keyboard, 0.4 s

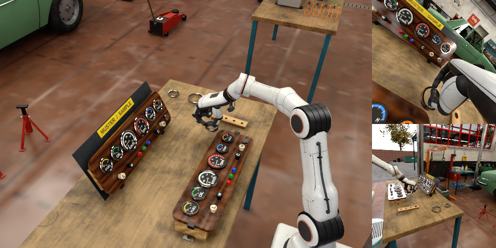R 124 1038 1291, -4 100 3, -92 -5 40, 0, tips 24 55 154, 26 78 156, 9 64 89, -15 60 80, -31 59 73. Base. Camera 1114, 2 62 78, 100 -3 0

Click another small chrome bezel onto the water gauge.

> d25 r22 s81 i1 j3
